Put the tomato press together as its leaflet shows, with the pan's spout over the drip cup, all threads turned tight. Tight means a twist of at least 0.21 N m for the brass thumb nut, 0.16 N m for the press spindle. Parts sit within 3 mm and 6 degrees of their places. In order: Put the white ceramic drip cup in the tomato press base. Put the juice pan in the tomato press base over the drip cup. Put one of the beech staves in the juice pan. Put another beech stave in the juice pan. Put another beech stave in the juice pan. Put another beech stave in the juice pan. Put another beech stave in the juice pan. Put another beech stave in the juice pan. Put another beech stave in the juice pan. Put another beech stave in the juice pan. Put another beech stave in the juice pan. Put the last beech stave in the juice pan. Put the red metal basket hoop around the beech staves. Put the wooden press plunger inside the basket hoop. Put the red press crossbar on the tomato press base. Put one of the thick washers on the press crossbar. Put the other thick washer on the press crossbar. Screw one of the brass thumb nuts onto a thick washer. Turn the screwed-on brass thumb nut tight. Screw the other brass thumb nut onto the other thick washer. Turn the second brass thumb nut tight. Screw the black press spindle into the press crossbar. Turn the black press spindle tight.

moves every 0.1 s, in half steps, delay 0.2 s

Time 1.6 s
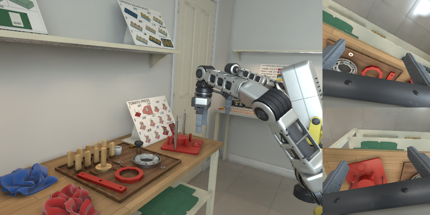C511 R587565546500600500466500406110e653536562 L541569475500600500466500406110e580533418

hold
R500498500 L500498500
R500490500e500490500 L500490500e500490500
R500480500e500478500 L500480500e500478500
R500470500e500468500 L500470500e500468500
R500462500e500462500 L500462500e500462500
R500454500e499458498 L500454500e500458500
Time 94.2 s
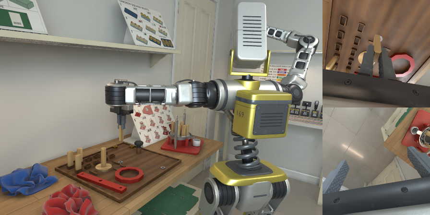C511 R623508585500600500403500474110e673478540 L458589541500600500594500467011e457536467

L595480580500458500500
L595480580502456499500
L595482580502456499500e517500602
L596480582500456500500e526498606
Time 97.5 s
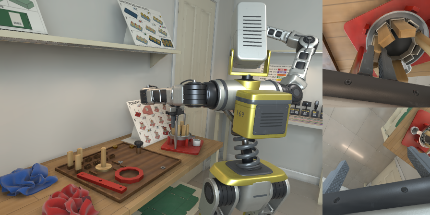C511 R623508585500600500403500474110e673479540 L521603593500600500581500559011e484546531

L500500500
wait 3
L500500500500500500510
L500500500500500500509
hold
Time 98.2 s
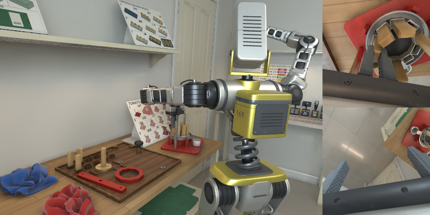C511 R623508585500600500403500474110e673479540 L521603593500600500581500559021e484546531

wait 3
L500494500
L500476500
L499454498
L492434495
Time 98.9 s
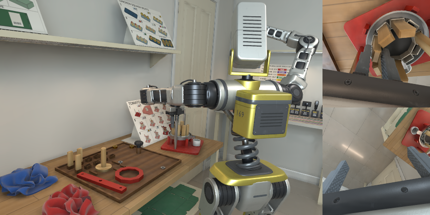C511 R623508585500600500403500474110e673479540 L521601593500600500581500559020e484545531

L483426487500504500516
L468432477500510500500
L445448463500516500500
L424468448500524500500
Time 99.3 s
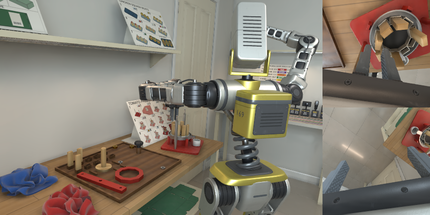C511 R623508585500600500403500474110e673479540 L518587591500600500582500557036e480539529

L409488438500528500500
L401506433499530498500
L400516432499530498500
L400520432500530500500
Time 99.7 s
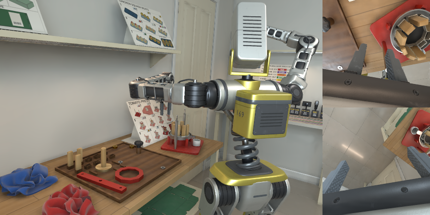C511 R623508585500600500404500474110e673479540 L498582578500600500592500538036e467538513

L399524430498530501500
L398524431498530501500
L399524433500532500500
L400522432500532500500
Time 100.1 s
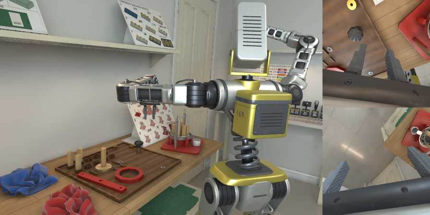C511 R623508585500600500403500474110e673479540 L478586564500600500598500519036e459539492

L399522430500530500500
L399522430498530501500
L400522432499530503500
L400522432501532502500
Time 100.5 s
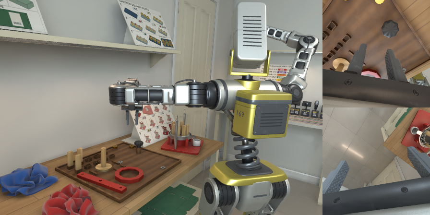C511 R623508585500600500403500474110e673479540 L453592547501600500600499493036e457538476

L399522433500532500500
L399522433500530500500
L400524432500530500500
L400522432500532500500
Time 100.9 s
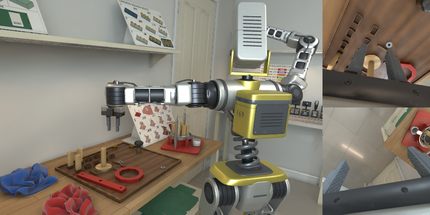C511 R623508585500600500403500474110e673479540 L433596535501600500596500473036e457537466

L404522434501530502500
L416524441499526503500
L433524454498522501500
L457524472500514500500
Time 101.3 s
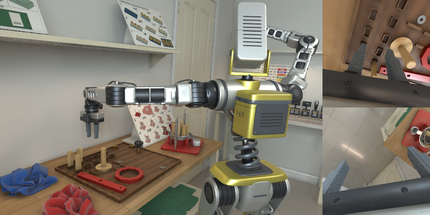C511 R623508585500600500404500474110e673479540 L409602518500600500587500450036e458538466

L478520487501508502500
L492510495
hold
L500500500498500501500
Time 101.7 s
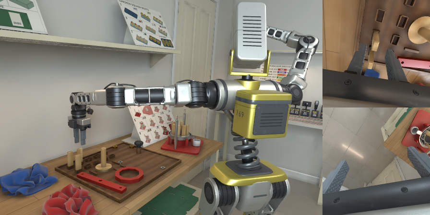C511 R623508585500600500403500474110e673479540 L403606514500600501583500444036e457539468

hold
hold
L499514503500500500488
L499528503
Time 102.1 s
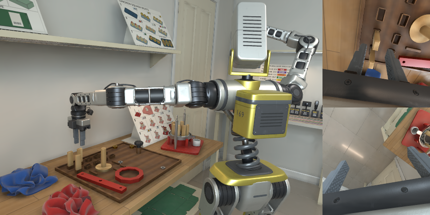C511 R623508585500600500403500474110e673479540 L403606514500600500583500444036e457539468

L501534502
L500532500
L500528500
L500522500e498500508
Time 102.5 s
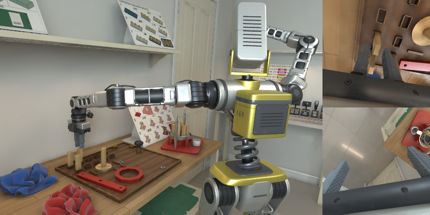C511 R623508585500600500403500474110e673479540 L403612514500600500583500444024e457541470

L500514500
L498504501
hold
hold
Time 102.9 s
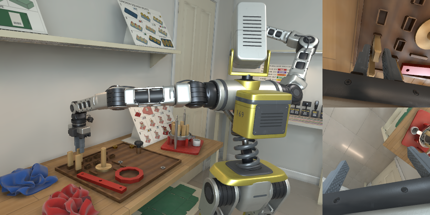C511 R623508585500600500403500474110e673479540 L403616515500600500583500444024e457541472

L502500499500500500476
hold
hold
hold
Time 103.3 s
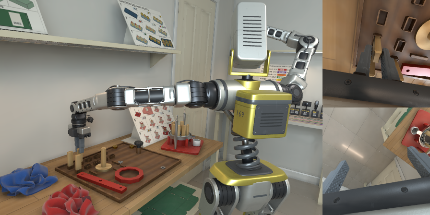C511 R623508585500600500403500474110e673479540 L403616514500600500583500444011e457541471

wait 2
L500480500
L500456500
L502434503
L511422510500502500500
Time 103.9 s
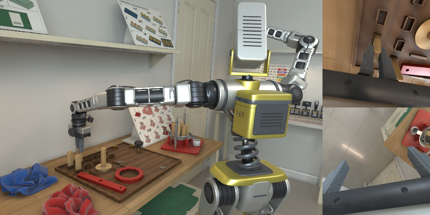C511 R623508585500600500403500474110e673479540 L403613514500600500583500444011e457540470

L523424519500504500500
L539430530499506498500
L557440548499508498500
L574452561500512500500
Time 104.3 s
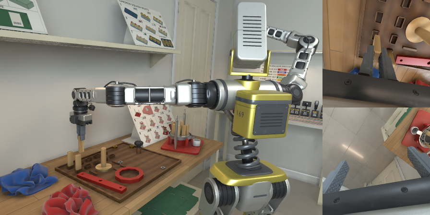C511 R623508585500600500403500474110e673479540 L406597517499600500582500442011e457536466

L586466569500514500500
L595478576501514497500
L598486581501514497500
L600490580500516500500
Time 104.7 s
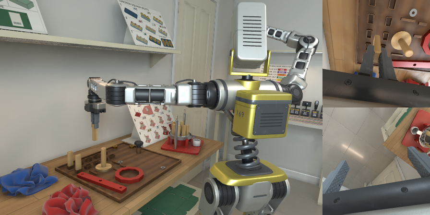C511 R623508585500600500403500474110e673479540 L424587531499600500576500435011e457536468

L600490580500516500500
L597488579501514497500e499500561
L597490579501514497500e503494566
L598490581500516500500e509500576
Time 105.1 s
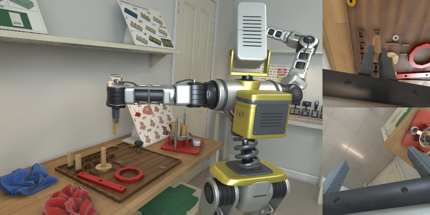C511 R623508585500600500404500474110e673479540 L446585548500600500568500427011e457537479

L600490580500516500500e514502581
L599490578500516500500
L597490579500516500500
L597488579502514499500
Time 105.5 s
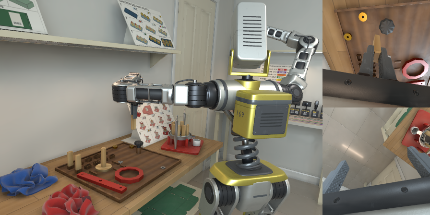C511 R623508585500600500404500474110e673479540 L470582568500600499558500418011e460537497

L597488579502514499500
L599490578500516500500
L600490580500516500500
L598488581502514499500
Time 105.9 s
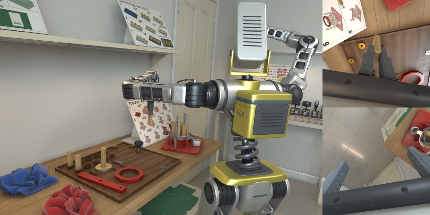C511 R623508585500600500403500474110e673479540 L492580585500600499548499412011e470536518

L597488579503514501500
L596490578503516501500
L589494570502514499500
L576498560500512500500
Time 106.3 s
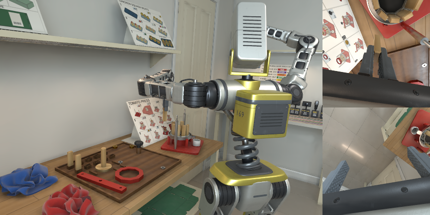C511 R623508585500600500403500474110e673479540 L512577600500600500539500408011e489534536

L552508543501508502500
L530514526503504501500
L511510510502502499500
hold
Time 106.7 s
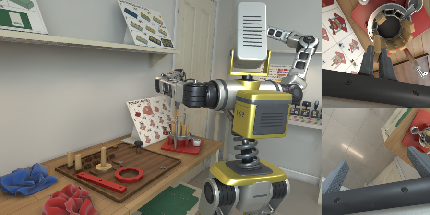C511 R623508585500600500403500474110e673479540 L527578612500600500532500405011e504533544

L498500501
hold
hold
L500518500
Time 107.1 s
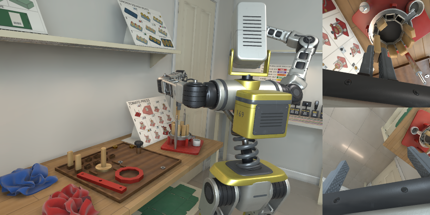C511 R623508585500600500404500474110e673479540 L527579612500600500531500405011e505533544

L500538500
L500550500
L498550501
L499552498
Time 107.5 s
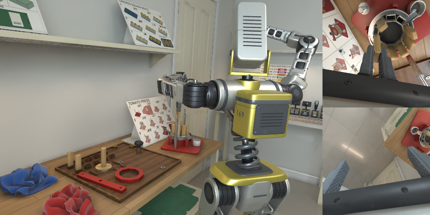C511 R623508585500600500403500474110e673479540 L527584612500600500531500405011e504536544

L500552500
L500544500
L500532500
L500524500
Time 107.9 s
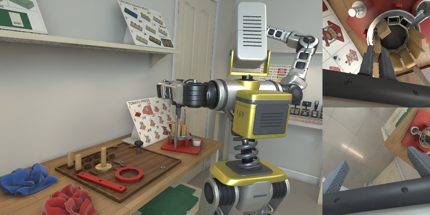C511 R623508585500600500403500474110e673479540 L527596612500600500531500405011e504542544

L500522500
L500522500
L500520500
hold
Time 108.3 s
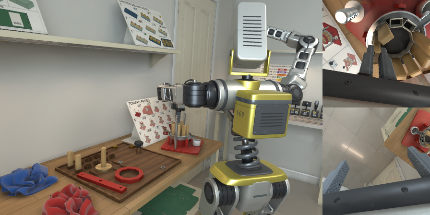C511 R623508585500600500403500474110e673479540 L527601612500600500531500405011e505544544

L500504500
hold
hold
L500500500
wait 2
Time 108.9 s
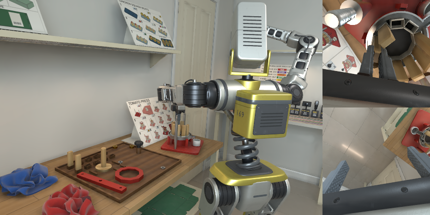C511 R623508585500600500404500474110e673479540 L527603612500600500531500405011e505545544

hold
L500500500500500500510
L500500500500500500509
hold
hold
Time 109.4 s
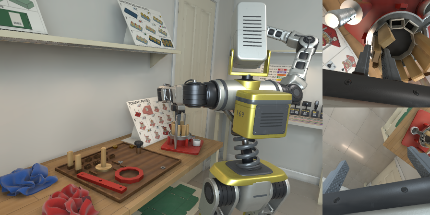C511 R623508585500600500403500474110e673479540 L527603612500600500531500405020e505545544

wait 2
L500494500
L500474500
L499450498500498500500
L493430492
L482424483500498500516
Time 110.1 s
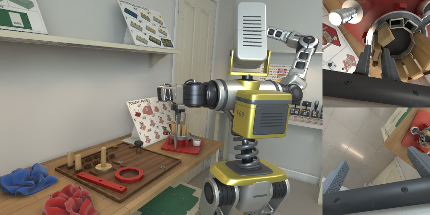C511 R623508585500600500403500474110e673479540 L527597612500600500532500405020e504542544

L466432467500494500500
L446448446500490500500
L428470427499488498500
L415492413497488499500
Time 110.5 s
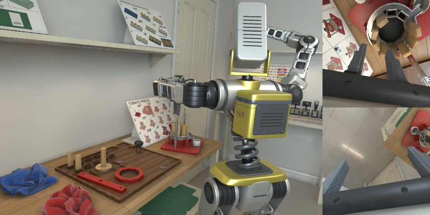C511 R623508585500600500403500474110e673479540 L521583607500600501535501406036e492536538

L409508408497486499500
L407518407500486500500
L407522407500486500500
L408524406497484499500
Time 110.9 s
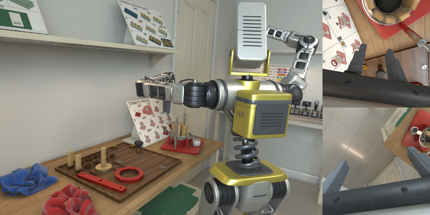C511 R623508585500600500404500474110e673479540 L503582588500600501544501410036e472538520

L409522408497484499500
L409522408497486499500
L409522408500486500500
L409522408500486500500
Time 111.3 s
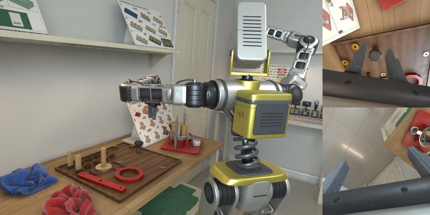C511 R623508585500600500403500474110e673479540 L482586568500600501554500416036e460539496

L409522408498486501500
L408520409498486501500
L408520409500484500500
L409520408499484498500
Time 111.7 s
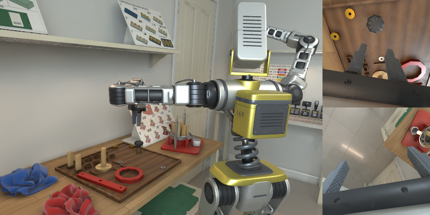C511 R623508585500600500403500474110e673479540 L459592545500600500564500423036e457538473

L409520408499486498500
L409520410498486501500
L409522408498486501500
L409522408500486500500
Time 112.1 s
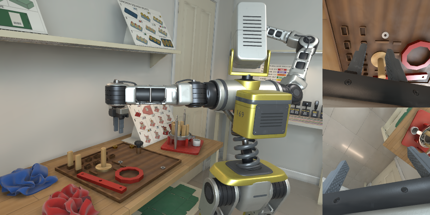C511 R623508585500600500403500474110e673479540 L441596528501600500571500430036e459534457

L408520409501486502500
L412520413499486503500e505500478
L421520419498486501500
L436522436500490500500
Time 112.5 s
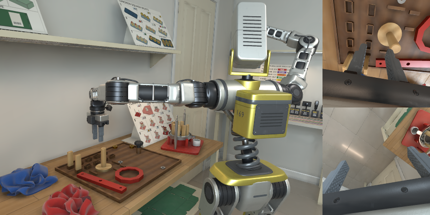C511 R623508585500600500403500474110e673479540 L421601508500600500578500438036e462532449

L458524458500494500500
L478520478500496500500
L493512492
L499504498
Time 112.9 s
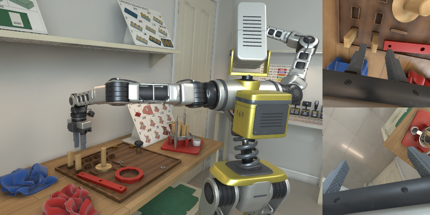C511 R623508585500600500403500474110e673479540 L408606495501600500583500444036e461533450

hold
hold
L500512500499500503488
L500526500
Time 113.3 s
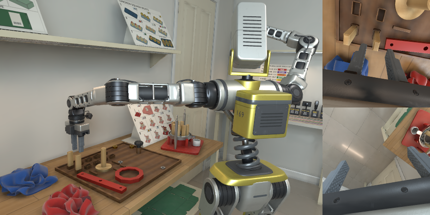C511 R623508585500600500403500474110e673479540 L408606495501600500583500444036e461533450

L501534502500500500500
L501534502
L500528500
L500520500
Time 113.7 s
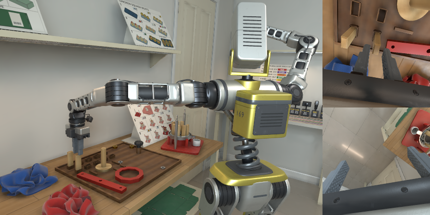C511 R623508585500600500403500474110e673479540 L408612495500600500583500444024e461534452

L500512500
L500506500
hold
hold
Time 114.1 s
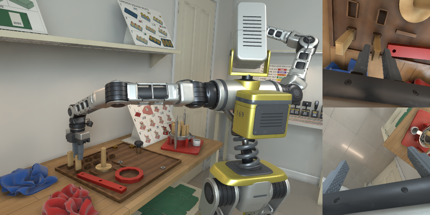C511 R623508585500600500404500474110e673479540 L408616495500600500583500444024e460534453

L500500500500500500476
hold
hold
hold
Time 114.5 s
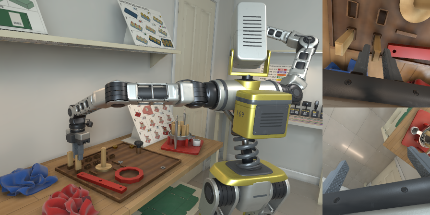C511 R623508585500600500403500474110e673479540 L408616495500600500583500444011e460534453

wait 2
L500480500
L501456502
L507436508500498500500
L518428517
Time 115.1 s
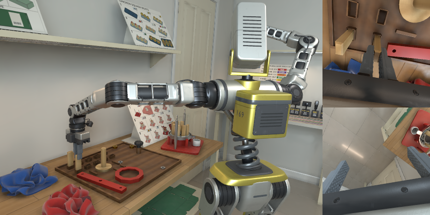C511 R623508585500600500403500474110e673479540 L408613495500600500583500444011e461533451

L533430531500496500500
L547436547499494498500
L562442563499490498500
L573446575500488500500
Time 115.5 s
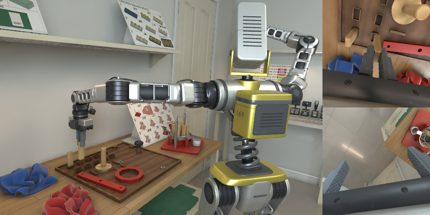C511 R623508585500600500403500474110e673479540 L415596502499600500585500447011e462531448

L579450581500488500500
L583452583499490498500
L584454585501490497500
L584456585502488499500
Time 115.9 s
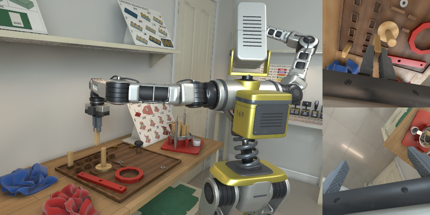C511 R623508585500600500403500474110e673479540 L430586517499600500588501453011e460532453

L583458583500488500500
Re501500502 L583458583500488500500e488508577
L587462583500488500500e491502582
L590466584500488500500e494502587
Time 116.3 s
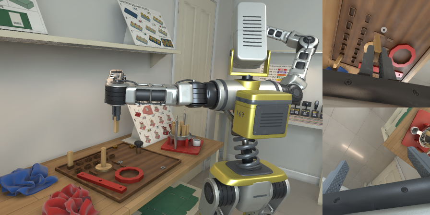C511 R623508585500600500403500474110e673479540 L451575537499600500593500462011e457535467

L593476581499488498500e500502593
L597482579501486497500
L598488577502486499500
L601494575500488500500
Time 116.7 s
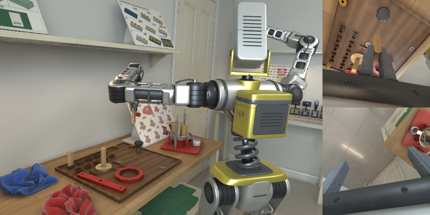C511 R623508585500600500403500474110e673479540 L469569553500600499595500470011e458535488

Re500500500 L603500574500488500500e530484592
L603506571500486500500e535482586
L604510568502486499500
L606516567502488499500
